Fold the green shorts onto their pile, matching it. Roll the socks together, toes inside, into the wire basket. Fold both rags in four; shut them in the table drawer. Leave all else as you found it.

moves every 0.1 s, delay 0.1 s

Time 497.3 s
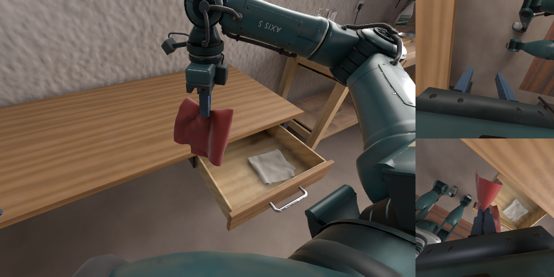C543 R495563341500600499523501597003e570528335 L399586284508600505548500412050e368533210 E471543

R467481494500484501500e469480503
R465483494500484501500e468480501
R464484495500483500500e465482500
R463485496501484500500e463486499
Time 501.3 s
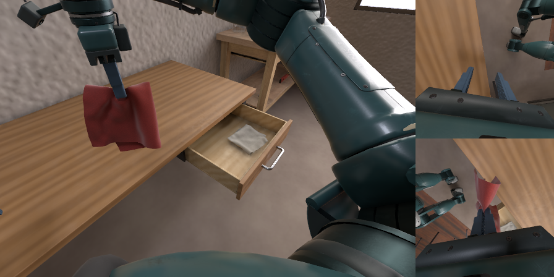C543 R452548336500600499459500591003e526510333 L399586284508600505548500412050e370533209 E471543

B508539458
B508538459
B508537460
B507536461
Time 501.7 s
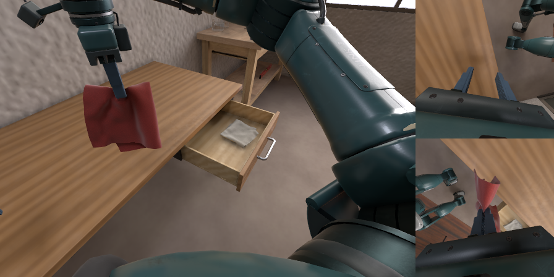C543 R452548336500600499459501591003e526510332 L399586284508600505548500412050e370533209 E471543

B506534463
B506533465
B506530468
B506528470
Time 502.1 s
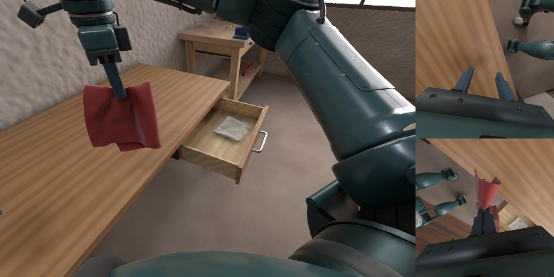C543 R452548336500600499459500591003e526510332 L399586284508600505548500412050e370533209 E471543

B505525473
B504522476
B503519479
B503517482
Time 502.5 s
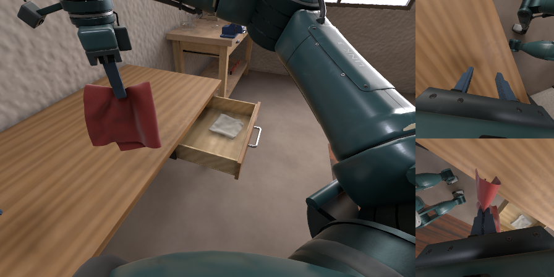C543 R452548336500600499459501591003e526510332 L399586284508600505548500412050e369533210 E471543

B502514485
B502511489
B501507493
B501504496
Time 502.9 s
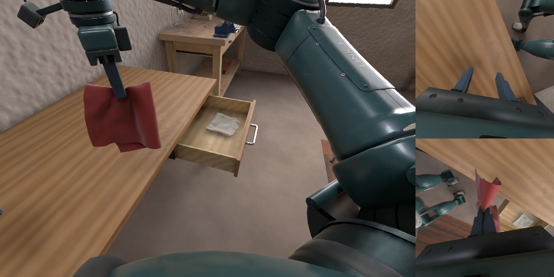C543 R452548336500600499459501591003e526510332 L399586284508600505548500412050e369533210 E471543

hold
hold
hold
hold
hold
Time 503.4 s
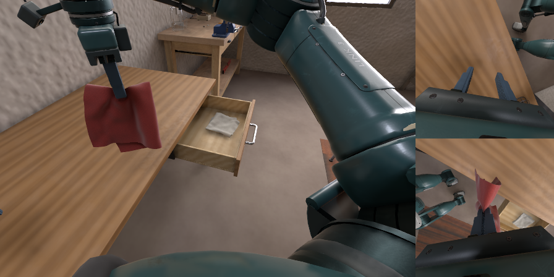C543 R452548336500600499459501591003e526510331 L399586284508600505548500412050e368533210 E471543

E503499
E521498
E552496
E586493
E609492
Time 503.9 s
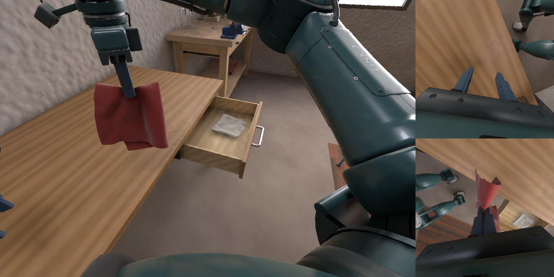C542 R460548339500600499466501594003e533510329 L403586291509600504541500409050e367533220 E476543

E615491
E599492
E567495
hold
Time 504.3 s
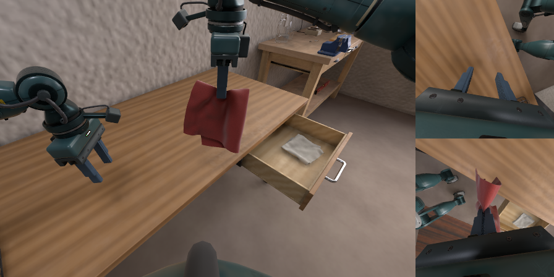C540 R512549344499600500511501599003e573511303 L439587326510600500497500400050e376533278 E501541

hold
hold
hold
hold
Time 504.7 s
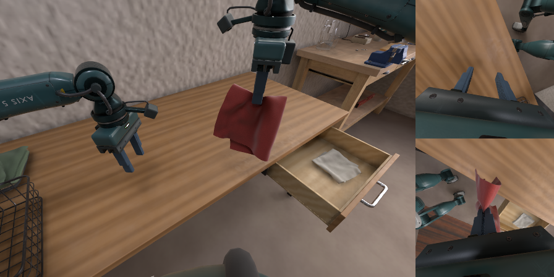C540 R526549341499600500523501597003e582511293 L452587333510600499485500401050e383534292 E509540

hold
L500499502500500497500
L499498505500499493497
L499497508499499488500
L501496509499499485500
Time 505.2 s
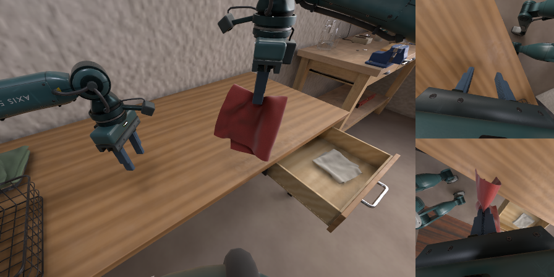C540 R526549341499600500523501597003e582511293 L452587334516599499486501401047e382534291 E509540

L504495509499499483500
L505494509499499483497
L506493509499499484500
L508494508500498484500
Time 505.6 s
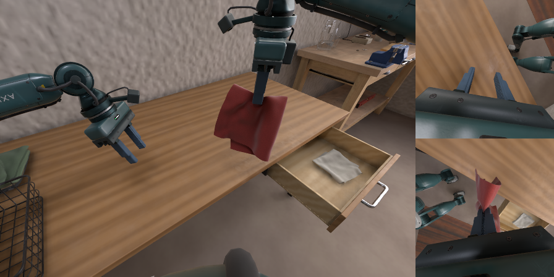C540 R526549341499600500523501597003e582511293 L453584338539592497487502401044e378537286 E509540

L510494508500498483500
L510493508499498483496
L511492507499499483500
L512492507499499484500
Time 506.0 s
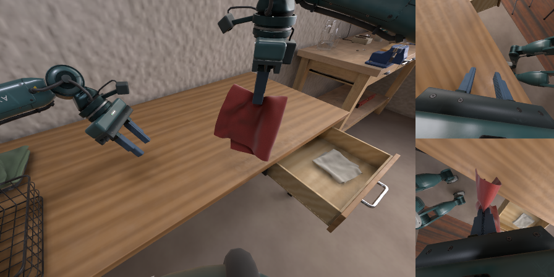C540 R526549341499600500523501597003e582511293 L457581341560580498491504401040e377539284 E509540

L513492507499499484500
L514492506499499483500
L516492505498499483500
L518491505498499483500
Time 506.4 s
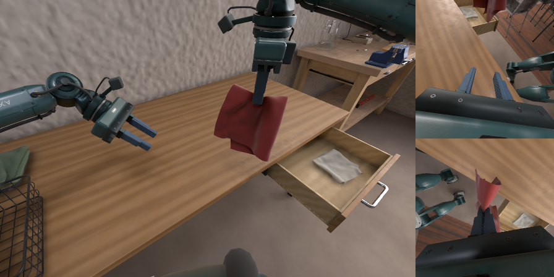C540 R526549341499600500523501597003e582511293 L463578344577563497493504400040e376542283 E509540

L522491504498499484500
L525491503498499484500
L528490501498499484500
L530490501498499483500e508509510
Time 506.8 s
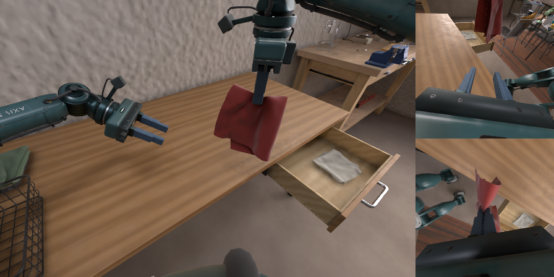C540 R526549341499600500523501597003e582511293 L472574346590543497495503400040e378545285 E509540

L531490500498499483500
L531490500498499484500
L526492500498499487500
L519494500499499490500
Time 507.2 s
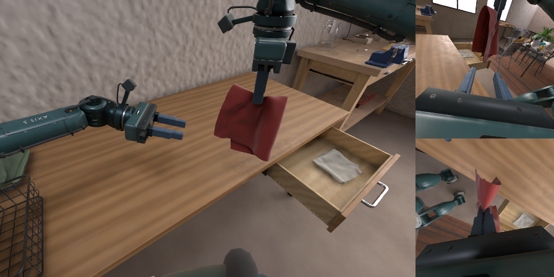C540 R526549341499600500523501597003e582511293 L485570345598521497497501400040e382550289 E509540

L510496500
hold
L501500500
hold
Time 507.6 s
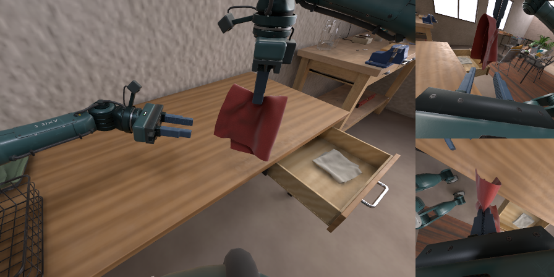C540 R526549341499600500523501597003e582511293 L489569346599515498498500400040e384553291 E509540

L501501500500500500497
L506502500500500500497
L513503499
L522505499
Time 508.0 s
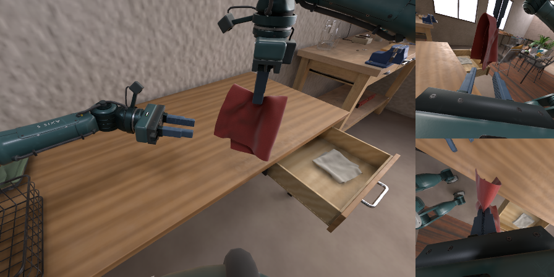C540 R526549341499600500523501597003e582511293 L491570346599515498498500400037e384554292 E509540

L528506500500500500494
L531508500
L531508500
L525506499
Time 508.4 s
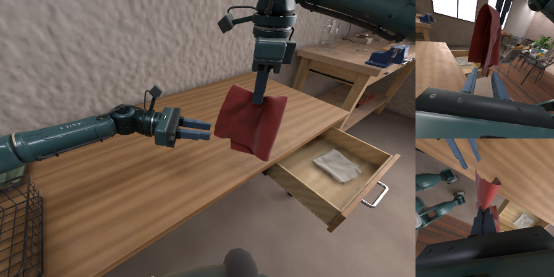C540 R526549341499600500523501597003e582511293 L502572345599515497497500400031e390556297 E509540

L518504500
L509502500500500500500
hold
hold
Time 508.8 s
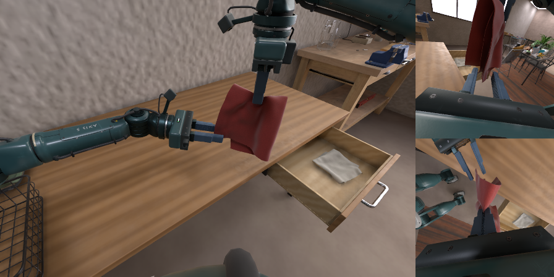C540 R526549341499600500523501597003e582511293 L509574345599515497497500400031e395558301 E509540

L499500500500500500469
hold
hold
hold
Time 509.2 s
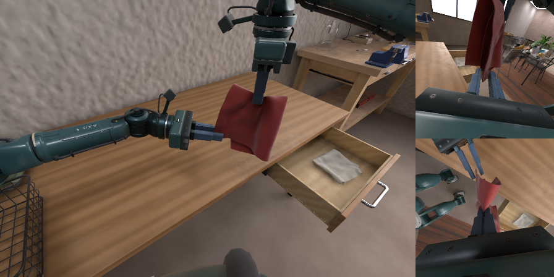C540 R526549341499600500523501597003e582511293 L509574345599515497497500400013e395558301 E509540

hold
hold
hold
hold
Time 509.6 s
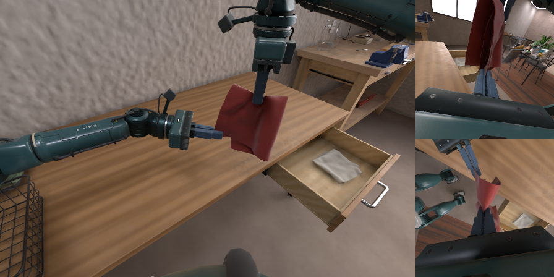C540 R526549341499600500523501597003e582511293 L509574345599515497497500400002e395558301 E509540

hold
hold
hold
R500500500500500500527
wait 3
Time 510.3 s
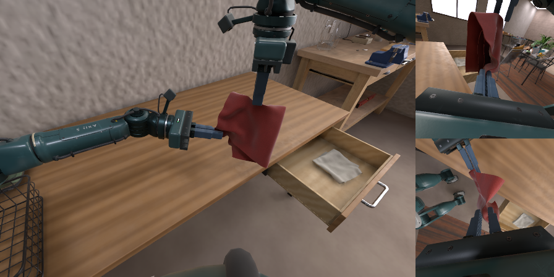C540 R526549341499600500523501597020e582511293 L509574345599515497497500400002e395558301 E509540

hold
hold
hold
hold
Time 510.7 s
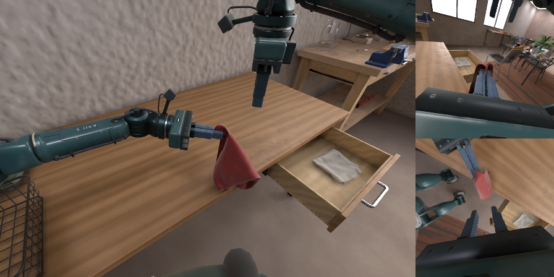C540 R526549341499600500523501597030e582511293 L509574345599515497497500400002e395558301 E509540

hold
hold
hold
R500500499
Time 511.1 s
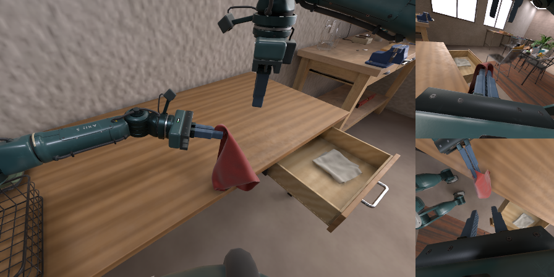C540 R526549341499600500523501597030e582511293 L509574345599515497497500400002e395558301 E509540

hold
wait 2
R501500500 L500499500
R505500501500500501500 L495496500500500503500
R509500501501499503503 L489492500500500507500
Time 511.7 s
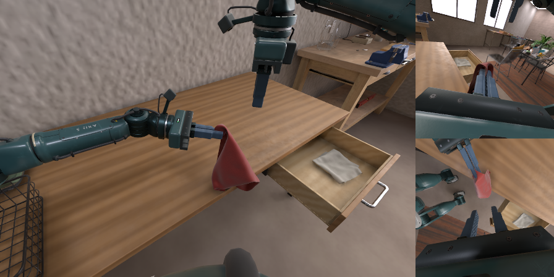C540 R526549341499600500523501597030e582511293 L509574345599515497497500400002e395558301 E509540

R514500501501499505500 L482486500501500511500e487468497
R518501500501499506506 L477481499501500513500e487462496
R519501500501499507500 L475479500502501515500
R517500500501499507503 L476479499502501515500
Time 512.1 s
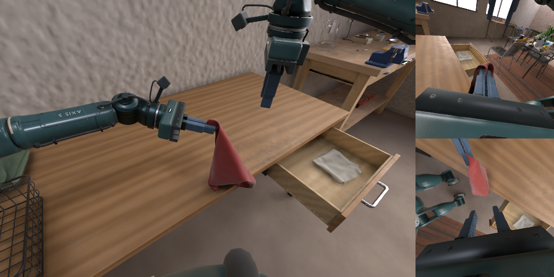C540 R531549341493600501522501598036e589513291 L502568345596528498497501400002e390547299 E509540

R514500500501499507500 L478479498501501515500
R510501500501499507500 L481479497501500515500
R505501500502499509500 L484479496502501515500
R500501500502499511500 L486479496502501515500
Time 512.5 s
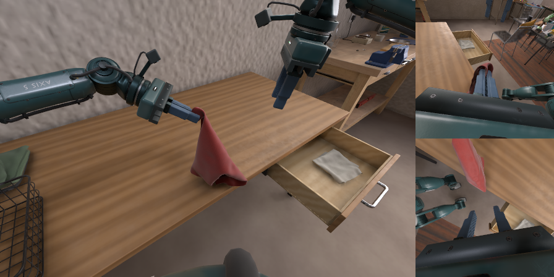C540 R537549341483599502520501598039e597516288 L493559344588548498496502400002e387535297 E509540

R498503499502499513500 L487478496502501514500
R497504499503499514503 L488478495502501514500
R497506500503499515500 L488478494502501514500
R497507500503499515500 L489478495502501514500
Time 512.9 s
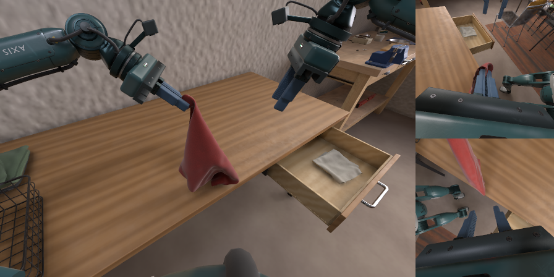C540 R537550341466594506519501598042e604522284 L487550343576565498494504400002e387525296 E509540

R497509500502499515500 L488478496502501513500e507476499
R497509499502499515500 L489477496502501513500
R497511499503499515500 L489476495502501514500
R497513499503500515500 L490477496503501514500
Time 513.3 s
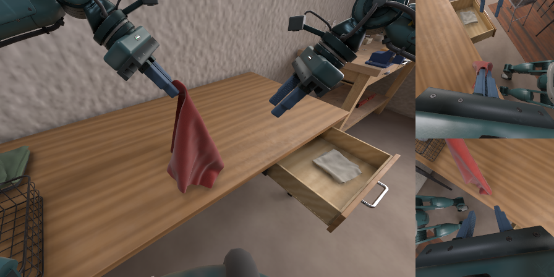C540 R535554341446584508517502598042e610530280 L482541341562579500492506400002e390516296 E509540

R496514499503499515500 L490477496503501514500
R496514499503499515500 L491477497502501514500
R496515499503499515500 L491476497502501514500
R496517499502499515503 L492477498502501513500
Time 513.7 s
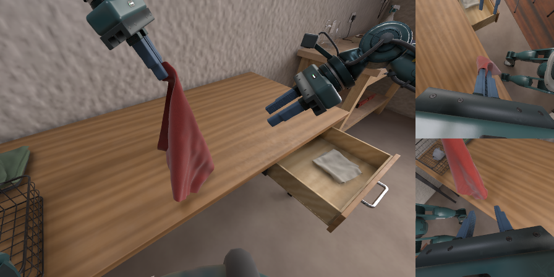C540 R534559341429570511516501599042e616540275 L478531339544590502490507401002e396507296 E509540

R495517499502499515500 L493476498502501513500
R495517498503499514500 L494477499502501513500
R496515498502500512500 L495480499502501511500
R498511499502500509500 L497486499501500508500
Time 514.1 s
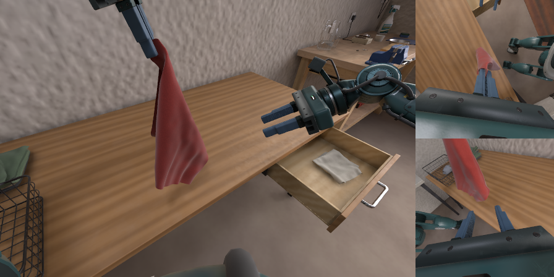C540 R532567340416553513515500599045e618551270 L475521338527596504487508401002e403498296 E509540

R498506500 L498493500501500504500
Le502495497
hold
hold
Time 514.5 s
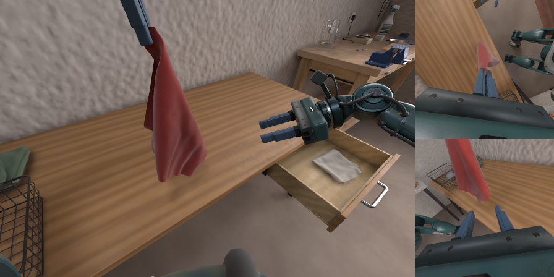C540 R531569340412545514515500599045e618555268 L474517338519598505486508401002e406495296 E509540

hold
hold
hold
hold
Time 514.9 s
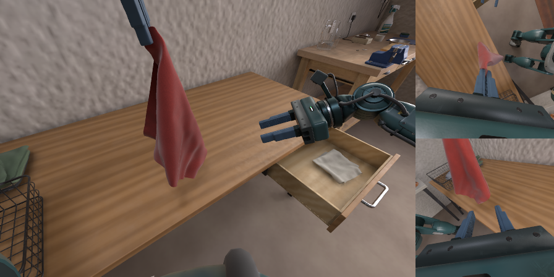C540 R531569340412546514515500599045e618555268 L474517338519598505486508401002e406494296 E509540

hold
hold
hold
hold
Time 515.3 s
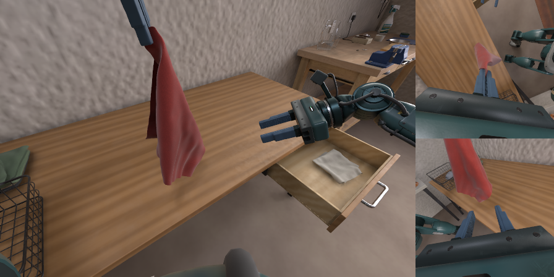C540 R531569340412546514515500599045e618555268 L474517338519598505486508401002e406494296 E509540

hold
hold
hold
hold
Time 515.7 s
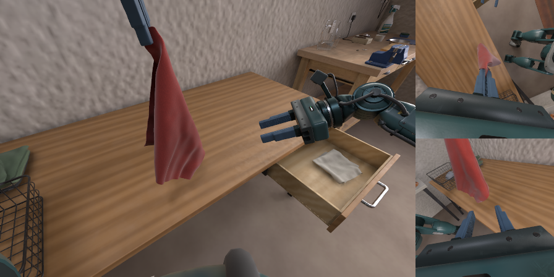C540 R531569340412546514515500599045e618555268 L474517338519598505486508401002e406494296 E509540

hold
hold
hold
hold
